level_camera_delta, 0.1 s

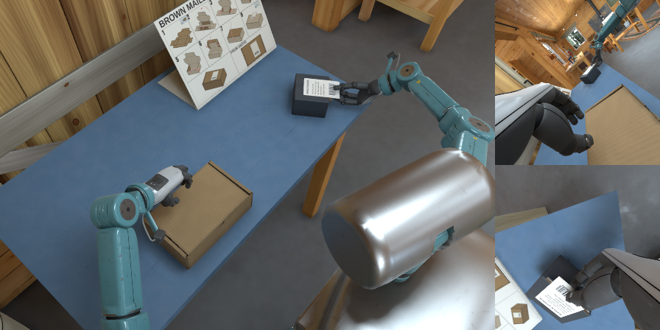R 315 930 942, -99 0 16, 0 100 0, 0, tips 15 39 125, 21 52 125, 4 52 124. L -134 847 506, 17 94 29, -48 34 -81, 30, tips 15 -25 124, 21 -69 125, 4 -69 125. Base. Camera 1823, 3 82 57, 100 -3 0

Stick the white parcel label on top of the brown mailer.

R500487498500500500500t500507498i500499500m500499500 L500500500500500500501t500500500i500501500m500500500 B500500500
